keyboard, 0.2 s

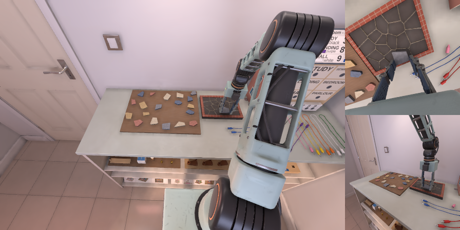R 316 643 552, -1 100 -1, 98 1 -20, 47. Base. Camera 707, 0 78 62, 100 0 0

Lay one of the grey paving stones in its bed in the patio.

> d7 f2 q1 x5
